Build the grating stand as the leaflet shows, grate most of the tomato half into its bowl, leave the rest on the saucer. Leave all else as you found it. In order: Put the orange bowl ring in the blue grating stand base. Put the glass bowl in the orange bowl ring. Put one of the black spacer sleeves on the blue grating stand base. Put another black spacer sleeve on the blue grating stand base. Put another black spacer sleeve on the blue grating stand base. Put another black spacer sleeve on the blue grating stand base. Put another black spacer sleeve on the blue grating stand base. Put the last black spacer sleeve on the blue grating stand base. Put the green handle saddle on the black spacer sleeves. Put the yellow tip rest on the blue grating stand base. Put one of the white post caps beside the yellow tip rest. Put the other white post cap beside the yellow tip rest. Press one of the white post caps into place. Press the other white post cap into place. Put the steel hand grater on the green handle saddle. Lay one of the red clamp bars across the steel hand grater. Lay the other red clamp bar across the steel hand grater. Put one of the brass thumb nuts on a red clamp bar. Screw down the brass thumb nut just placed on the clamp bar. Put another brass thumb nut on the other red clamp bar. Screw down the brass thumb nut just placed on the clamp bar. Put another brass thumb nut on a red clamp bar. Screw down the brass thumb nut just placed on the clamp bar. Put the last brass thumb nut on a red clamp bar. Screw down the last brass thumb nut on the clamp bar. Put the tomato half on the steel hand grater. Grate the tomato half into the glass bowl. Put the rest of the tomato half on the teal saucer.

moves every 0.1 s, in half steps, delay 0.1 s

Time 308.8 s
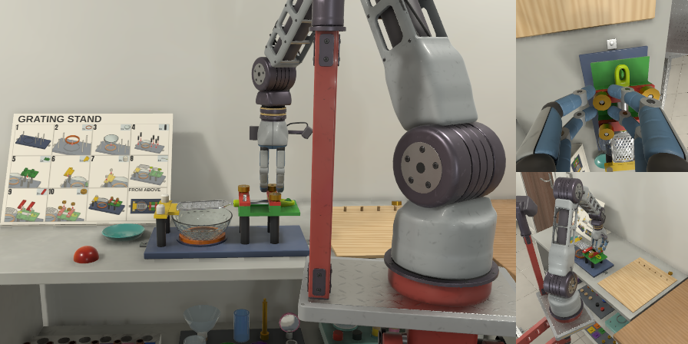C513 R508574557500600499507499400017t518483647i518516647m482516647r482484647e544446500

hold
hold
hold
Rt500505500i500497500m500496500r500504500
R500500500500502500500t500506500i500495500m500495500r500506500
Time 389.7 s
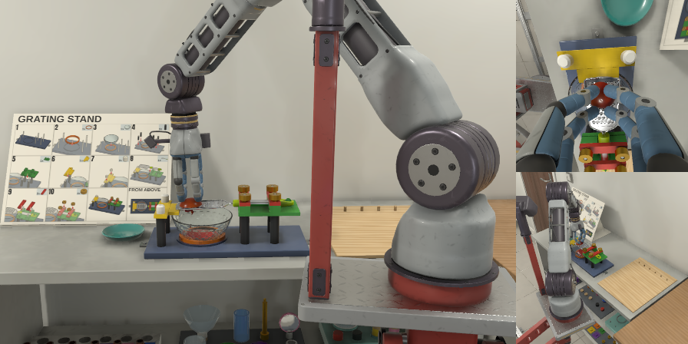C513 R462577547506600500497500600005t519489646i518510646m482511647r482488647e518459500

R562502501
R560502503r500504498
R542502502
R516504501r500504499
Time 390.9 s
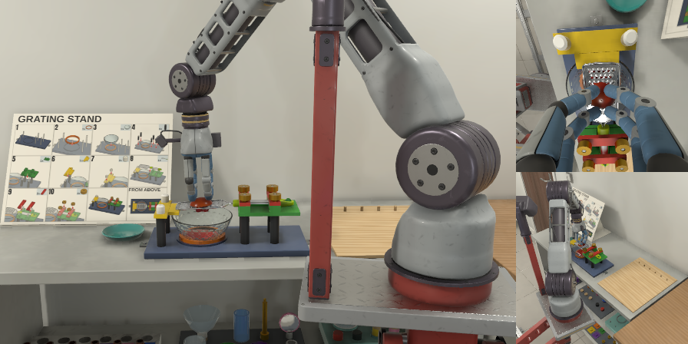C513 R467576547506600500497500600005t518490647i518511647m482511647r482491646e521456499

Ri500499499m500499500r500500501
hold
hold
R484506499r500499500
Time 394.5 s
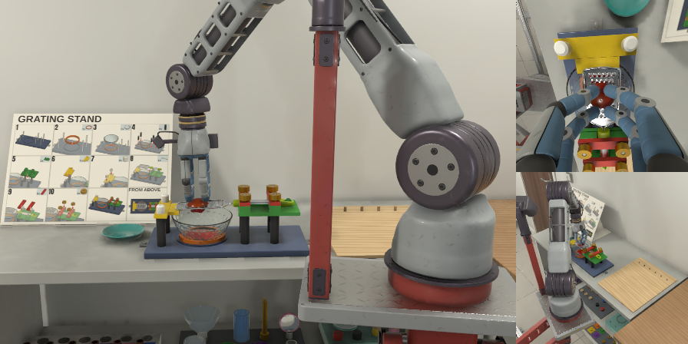C513 R467577547505600500497500600005t519489646i518511646m482510647r482489647e521456499

hold
hold
hold
R524502499t500500501
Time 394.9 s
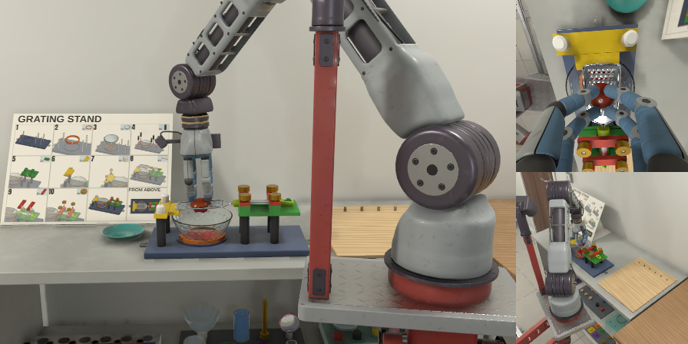C513 R467577547505600500497500600005t519489646i518511646m482511646r482490646e521456499

R544500500r500501500
R540500500
R512502501m500499500
R480502499i500499501r500499501
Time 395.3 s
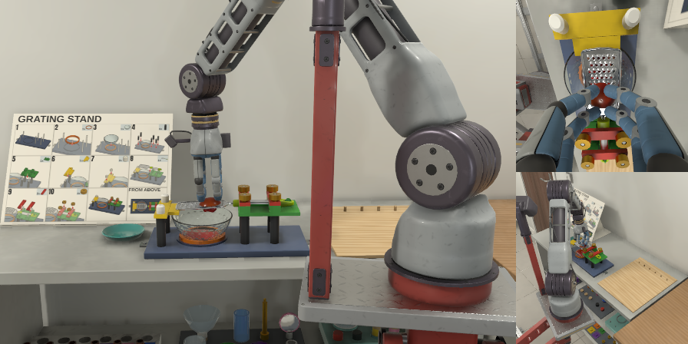C513 R473576547505600500497500600006t519489647i518511646m482511647r482491646e524454499

R456504500
R440506499t499501499
R442506499t500500499
R462504498i500500499
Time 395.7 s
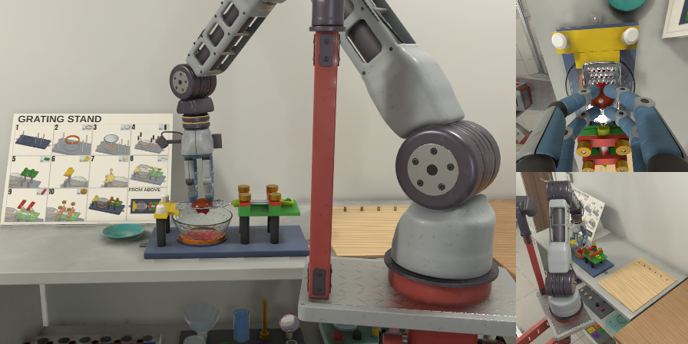C513 R466577547506600500497500600005t518489647i518510647m482510646r482490647e520457499

R488502499
R522500501
R542500500i500501500
R536500502
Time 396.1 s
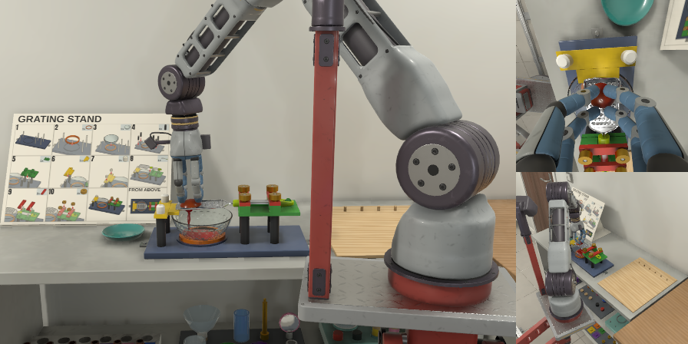C513 R463577547506600500497500600005t519489646i518510646m482510646r482489647e518458500

R516500501
hold
Rr500500499
hold
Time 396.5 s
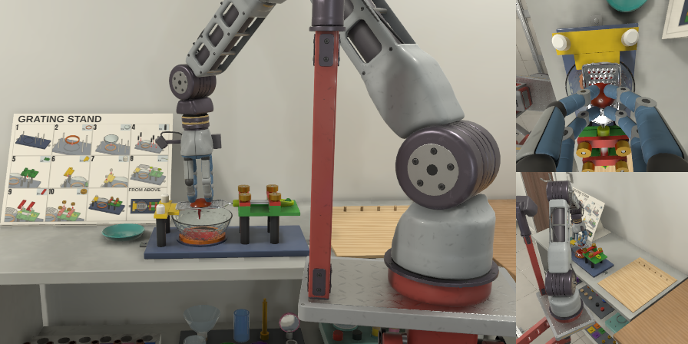C513 R467577547505600500497500600005t519489646i518511646m482510646r482489647e521456499

hold
hold
Rm500501500
hold
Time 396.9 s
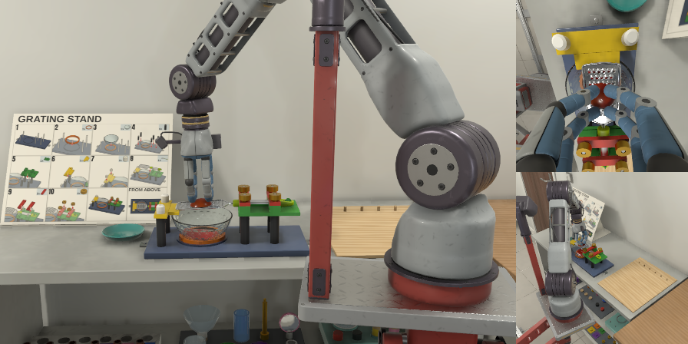C513 R467577547506600500497500600005t519489646i518511646m482510646r482490646e521457499

hold
hold
Rt500499500i500501501m500501500r500499501
R498494500t500495500i500506501m500504500r500495501
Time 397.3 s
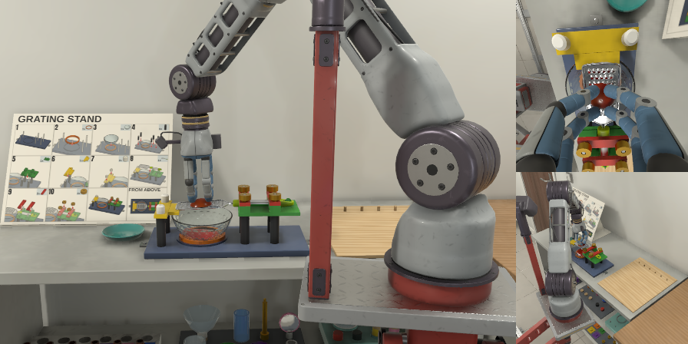C513 R467577547506600500497500600005t519489646i518511646m482511646r482490646e521457499

R498488500t500492500i500510500m500508500r500492500
R498488500498500500500t500490500i500512500m500511500r500489500
R500492500496500500500t500489500i500511499m500512500r500488500
R500498504492500500500t500489500i500511500m500512500r500488500
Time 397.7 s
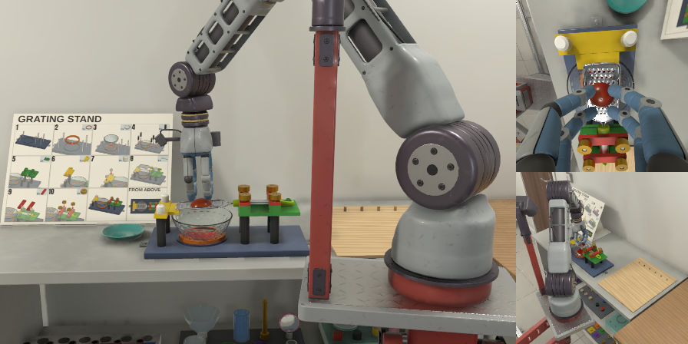C513 R467575547506600499497501600021t519482646i518519647m482517646r482483646e521456499

R500502506486500499500t500489500i500511500m500512500r500488500
R500508510482502499500t500492500
R501510512480502499500
R499512512480502501500
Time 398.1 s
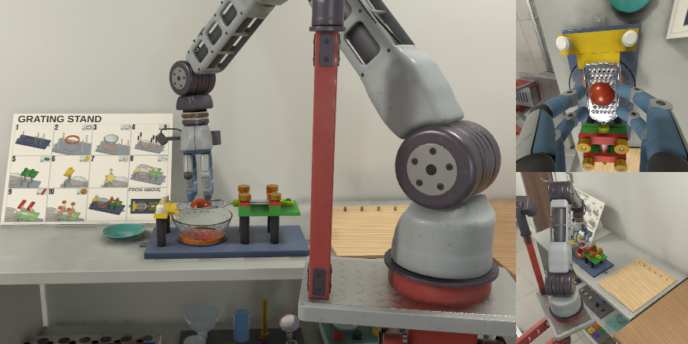C513 R467576548506599489498511599047t519468646i518531647m482531647r482469647e520460504

R499514512480500501500
R500516508478500499500
R502518506478500499500
R502518504478502499500
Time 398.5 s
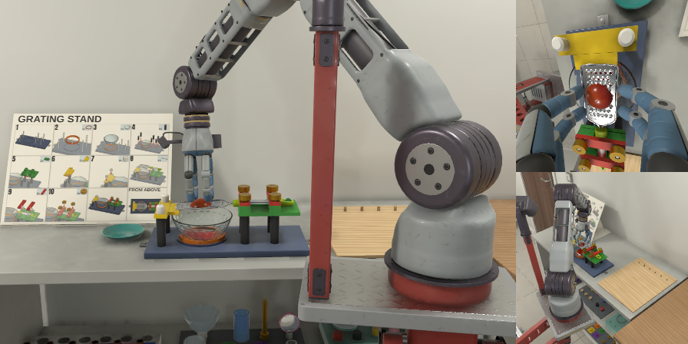C513 R467578549506597477498523597049t519467646i518532647m482533647r482467647e518464509

R500514504480502501500
R500510504
R500504502494500500500
hold
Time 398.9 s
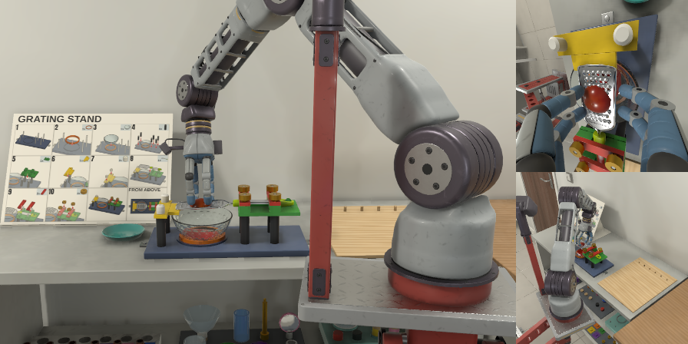C513 R467581550506593464499536593049t519467646i518533647m482533647r482467647e517470515

R500502500500500500500
hold
hold
hold
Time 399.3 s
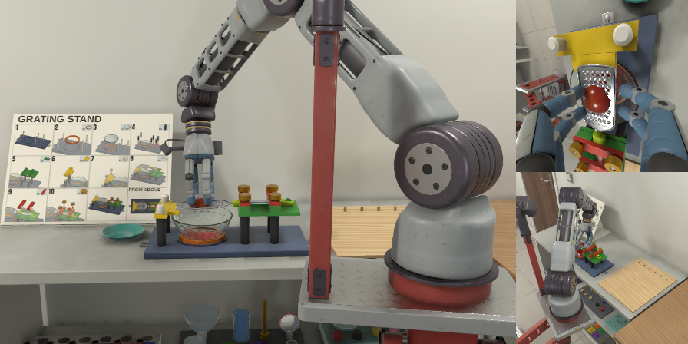C513 R467581550506593464499536593049t519467646i518533647m482533647r482467647e517470516

R500502504496500500500t500502500i500497500m500498500r500502500
R500504506492500500500t500506500i500494500m500494500r500506500
R500504510490500500500t500509500i500491500m500491500r500509500
R500502510490500500500t500511500i500489500m500489500r500511500
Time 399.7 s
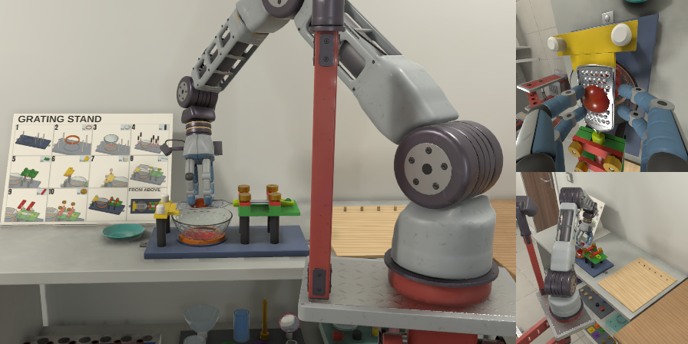C513 R467582551506592461499539592045t519469646i518530647m482531647r482469647e516471517

R500500510490502500500t500511500i500488500m500488500r500512500
R500500508490502500500t500511500i500488500m500488500r500498500
R500500508490500500500t500502500i500496499m500496499r500505499
R500500510488500499500t500503498i500493497m500494497r500509497
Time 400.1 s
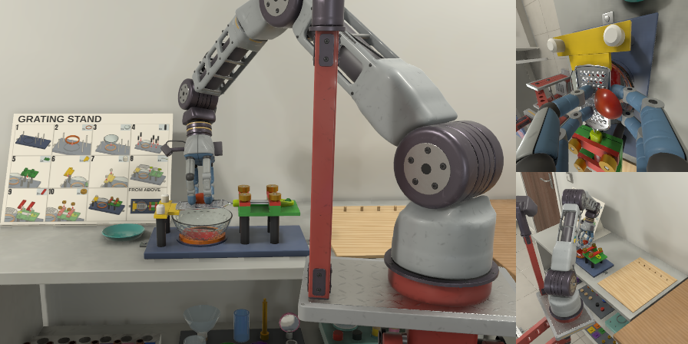C513 R467581552506589455500545589020t519482647i518518647m482519647r482479647e516475520

R500500510486500499500t500506497i500490495m500490495r500515496
R500500510484502499500r500512496
R502500510484502499500t500506498i500491497m500491497r500510497
R502500510482500499500t500505499m500494499
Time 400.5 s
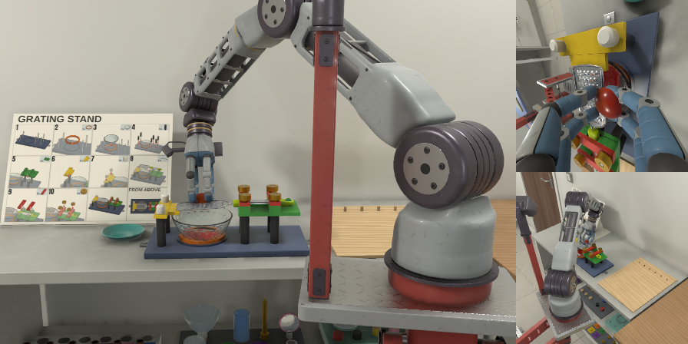C513 R467581554506585447500553585007t519487644i518510643m482510643r482489644e515480525

R500500508482500501500
R500500508484500501500t500504499i500496499m500495499r500505499
R500500506490502500500t500505499i500495499m500494498
Rt500504499r500506499
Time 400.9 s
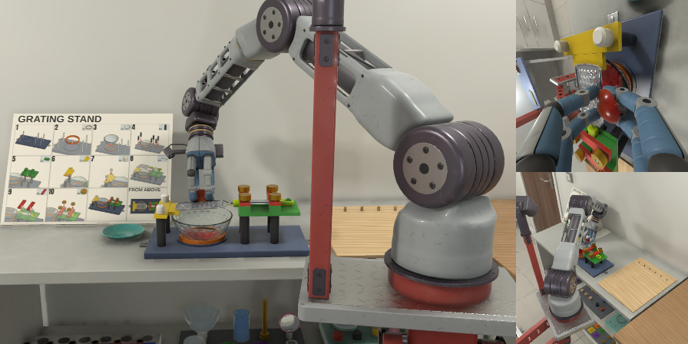C513 R467581555506578437501563578002t519489644i518507643m482508643r482492643e514487530

R500500500498500500500i500494498r500506498
hold
hold
hold
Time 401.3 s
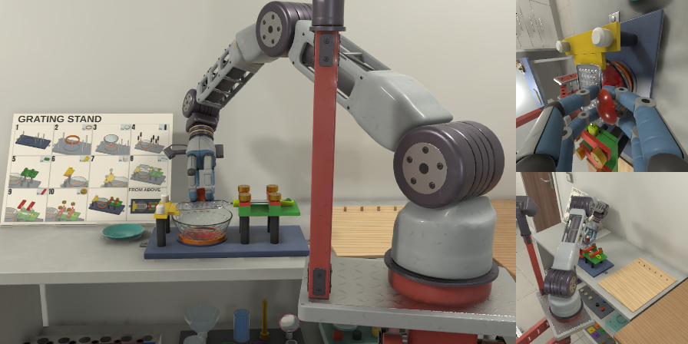C513 R467581556506576435501565576001t519490645i518507644m482508644r482492644e514488531

hold
hold
hold
hold
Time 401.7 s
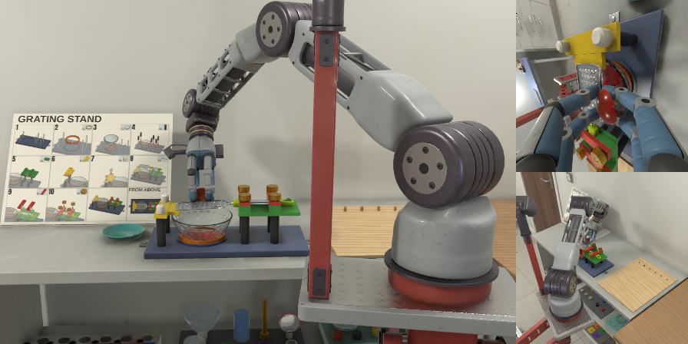C513 R467581556506576435501565576001t519490645i518507644m482508644r482492644e514488531

R500500502i500495498m500495498r500505498
R500496506t500502499i500497499m500497499r500503499
R498482506t500501499i500498499m500498499r500502499
R496466502502500500500t500501500i500499500m500499500r500501500
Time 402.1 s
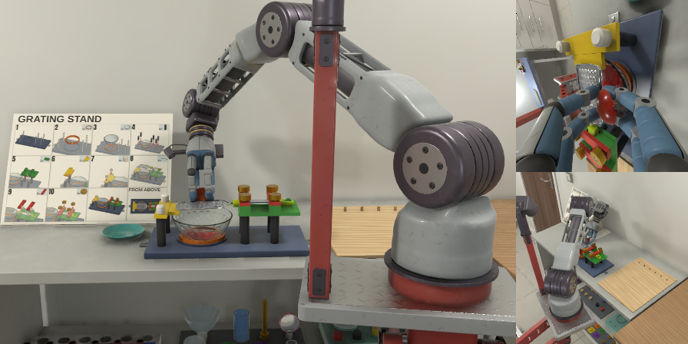C513 R467581556506576435501565576001t519490645i518507644m482508644r482492644e514489531

R480456499506500500500t499501500
R462456500512500501500t499500500m500499500r500501500
R440470501518498503500i500499500
R426482503522498503500
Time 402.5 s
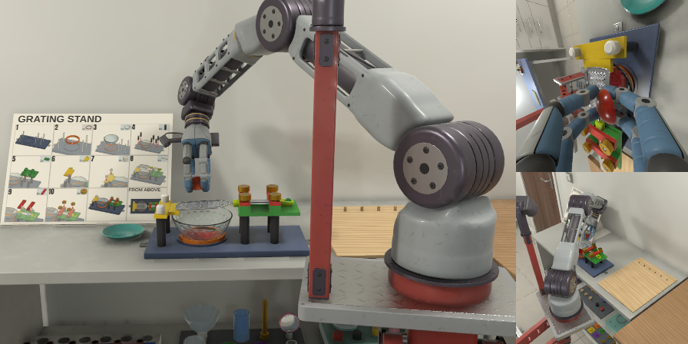C513 R463573557506579439501562579003t518489645i518508644m482509644r482491644e514486528

R414498502526500503500t500503500i500498500m500497500r500502500
R410502502528500503500
R408504502528500503500t500502500i500498499
R408508502528500503500i500497499r500503499
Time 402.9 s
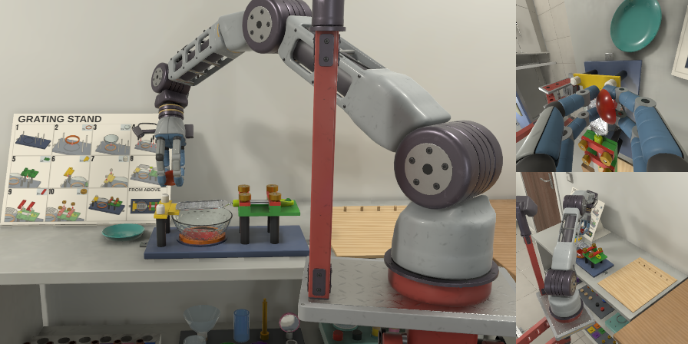C513 R447571557504588453499547588002t518490645i518508645m482508645r482491645e507487523

R410516502528500505500m500498499
R416528500526500505500
R430546501522500503500i500498499
R446562501516500503500
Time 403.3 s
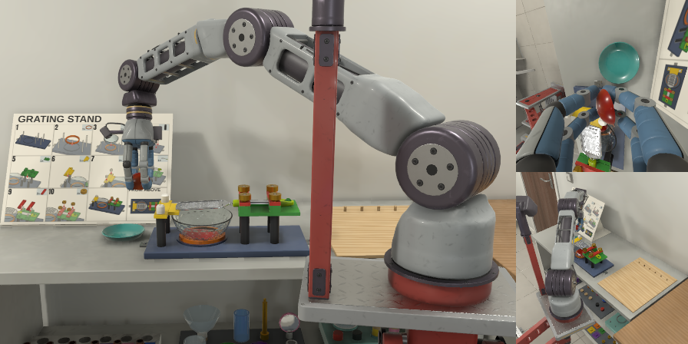C513 R427576559502596472498528596002t518489646i518508645m482508645r482491645e496496517

R466572502510500502500
R482576501506500502500
R494566500
R498554500502500500500
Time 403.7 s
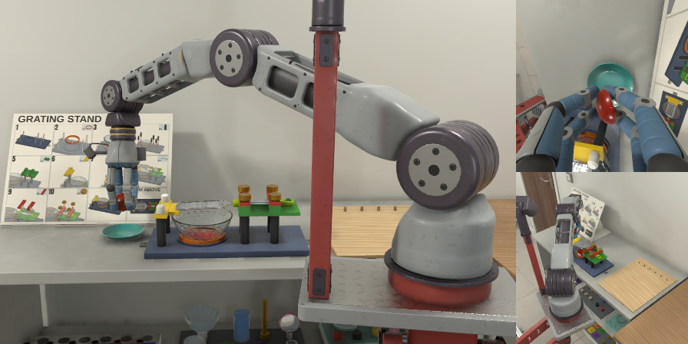C513 R420588559501598478498522598002t518489646i518508645m482508645r482491645e492503517

R500532500
R500516500
hold
hold
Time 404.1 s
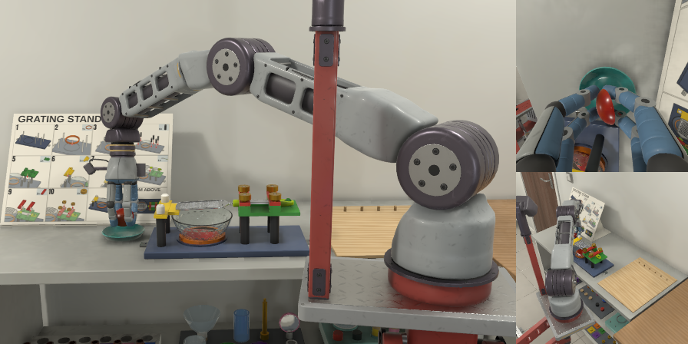C513 R420596559501598479498521598002t518489646i518508645m482508645r482491645e491506518

hold
hold
hold
R498510500
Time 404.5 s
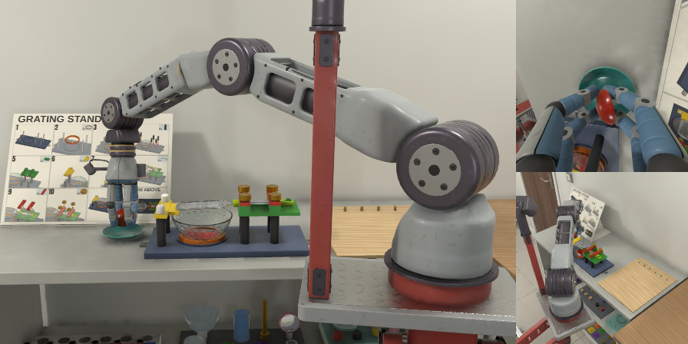C513 R420596559501598479498521598002t518489646i518508645m482508645r482491645e491506518

R498520500
R498526500
R498520500
R500514500
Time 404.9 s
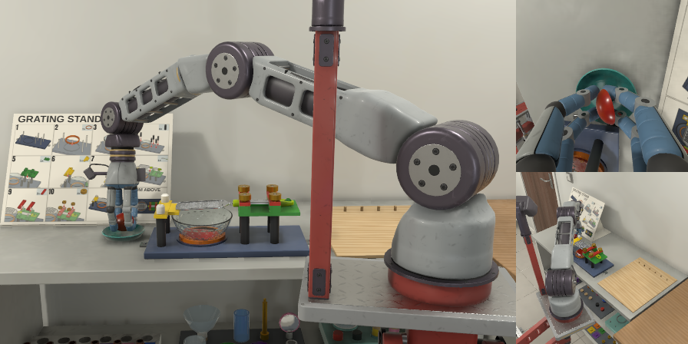C513 R420599559501598479498521598002t518489646i518508645m482508645r482491645e490508518

R500506500
hold
hold
hold
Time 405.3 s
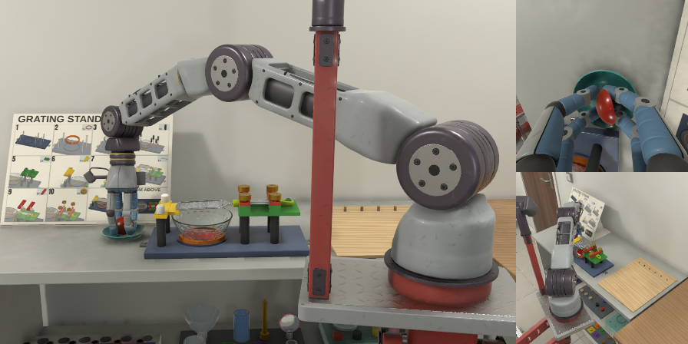C513 R420601559501598479498521598002t518489646i518508645m482508645r482491645e490509518

R500500500504500500500t500501500i500499500r500502499
R500498500510500500500t500501500m500499500r500501500
R500498498512500501500t500499500i500501500m500501500r500499500
R500498500512500501500
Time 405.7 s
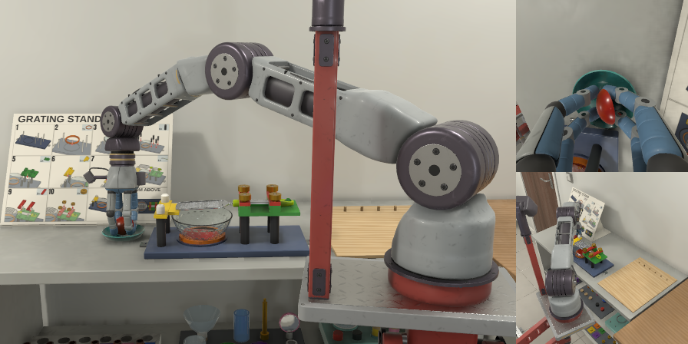C513 R420601559501598482498518598003t518489646i518508645m482508645r482491645e490507517

R500500500512500501500t500498500i500501500m500501500r500499500
R500498498512500501500i500502500m500502500r500498500
R500496498512500501500t500496500i500504500m500504500r500496500
R500496500512500501500t500492501i500509501m500509501r500491501
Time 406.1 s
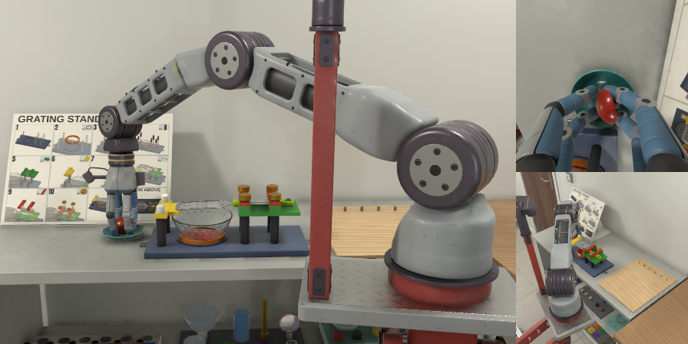C513 R420601559501600490497510599006t518487646i518509645m482510645r482490645e490502515

R500496500512500501500t500489500i500513501m500513501r500488501
R498496500512500501500t500488500i500515501m500514501r500486501
Rt500488500i500515501m500514501r500486501
Rt500489500i500513500m500513500r500487500
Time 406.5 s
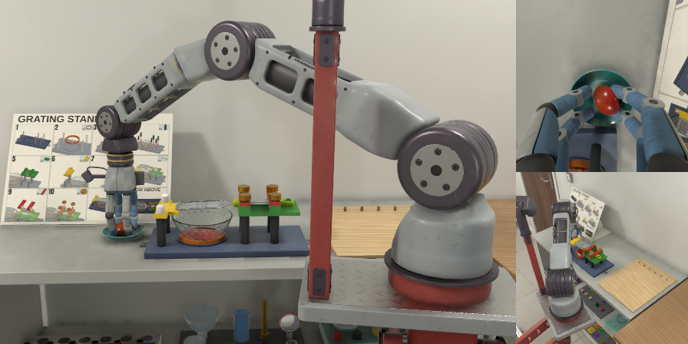C513 R420600559500600498498502600028t518477646i518521646m482521646r482479646e490498512

Ri500509500m500509500
hold
Ri500505500
Rt500497501i500505501m500504501r500496501
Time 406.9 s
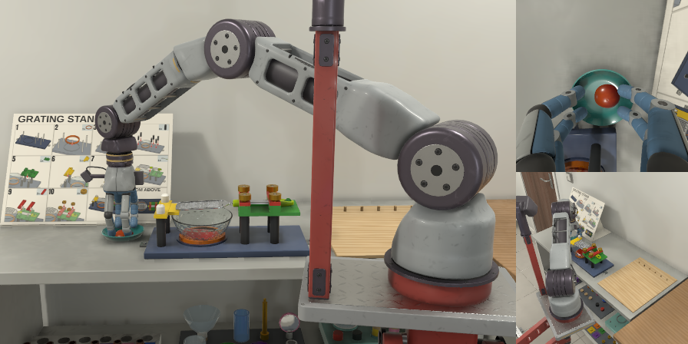C513 R420600559500600500497500600047t518468646i518531646m482531646r482469646e490498512

R500492500i500506501
R500476500t500496501m500504501r500496501
R500462500i500506501m500504501r500496501
R500454500t500499500i500500501m500501500r500499500
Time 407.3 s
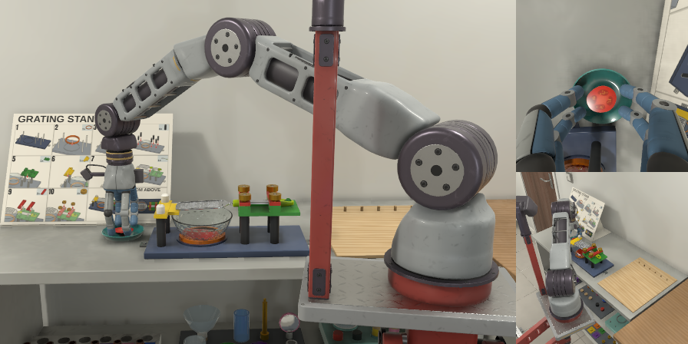C513 R420597559500600500497500600055t518465647i518536647m482535647r482465647e491496511

R500448494t500501500i500498500m500499500r500501500
R501438488
R501426478
R501414468
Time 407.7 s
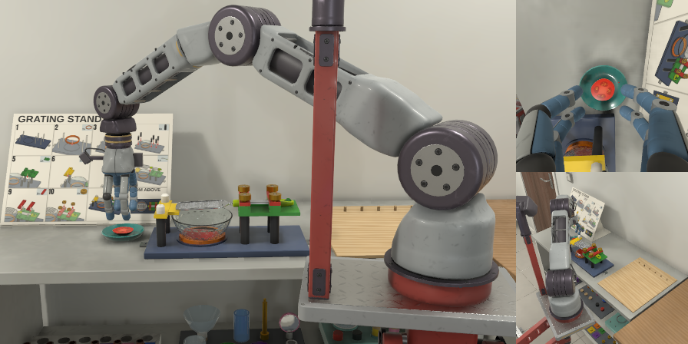C513 R420588558500600500497500600054t518465647i518535647m482535647r482465647e493491509

R502406460
R504406458500500498500
R502426464
R501452472
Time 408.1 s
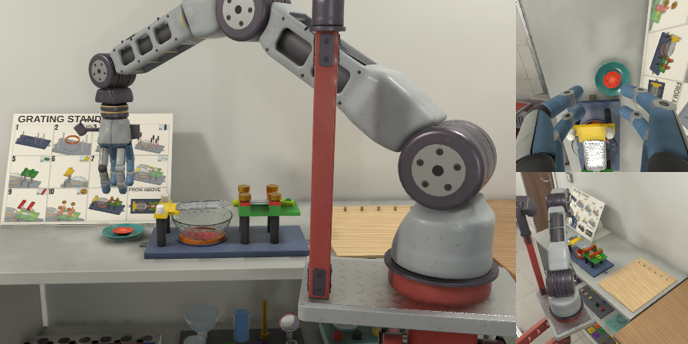C513 R420570551500600500498500600053t518465647i518535647m482535647r482465647e497480503

R501480484
R500490492
hold
hold
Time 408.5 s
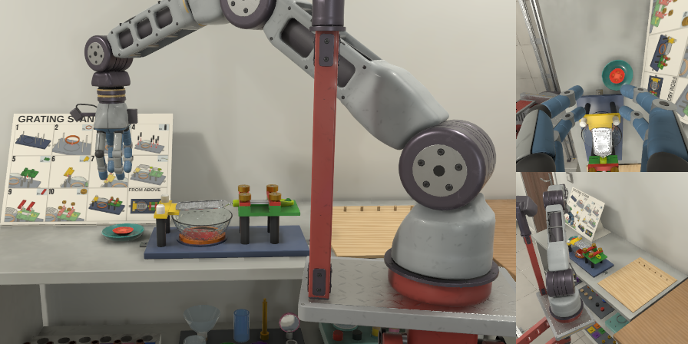C513 R420563547501600500498500600053t518465647i518535647m482535647r482465647e498476500

R500500500
hold
hold
hold
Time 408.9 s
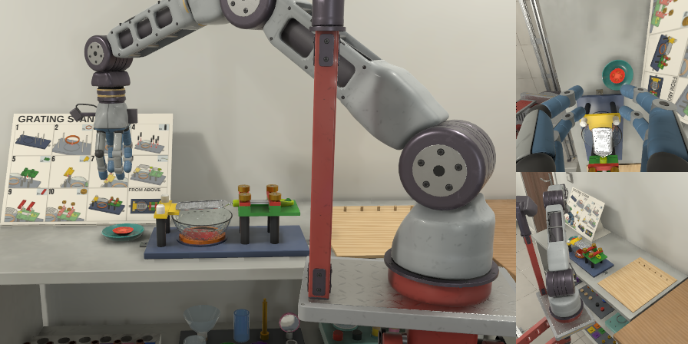C513 R421563547501600500498500600053t518465647i518535647m482535647r482465647e498476500

hold
hold
hold
hold
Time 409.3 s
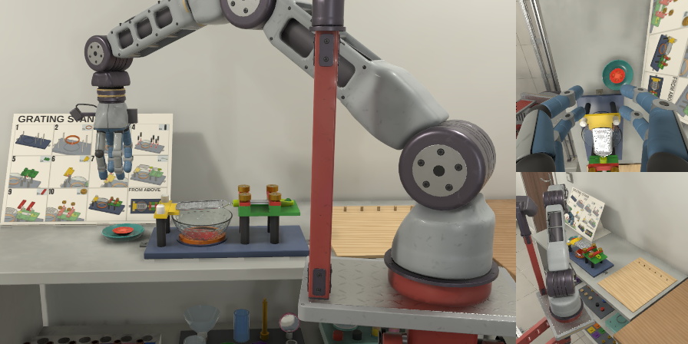C513 R421563547501600500498500600053t518465647i518535647m482535647r482465647e498476500

hold
hold
hold
hold
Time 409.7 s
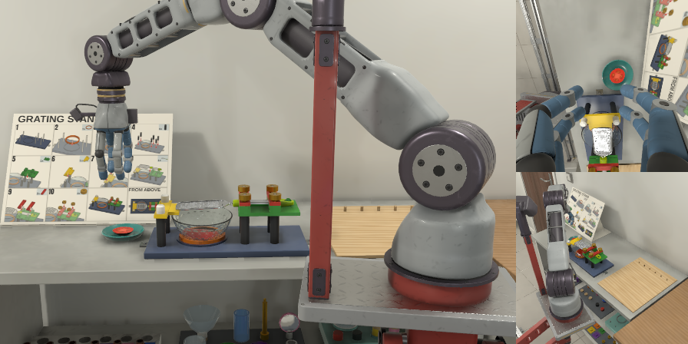C513 R421563547501600500498500600053t518465647i518535647m482535647r482465647e498476500

hold
hold
hold
hold
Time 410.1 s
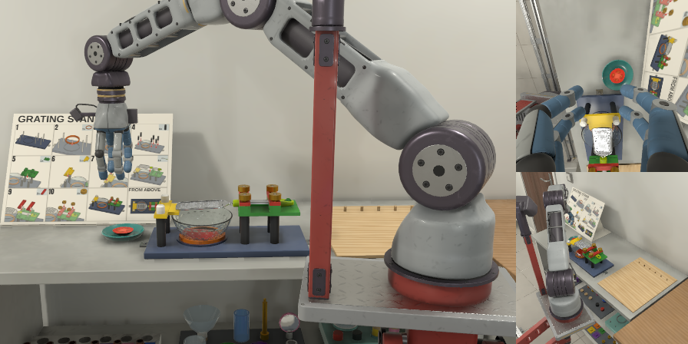C513 R421563547501600500498500600053t518465647i518535647m482535647r482465647e498476500

done
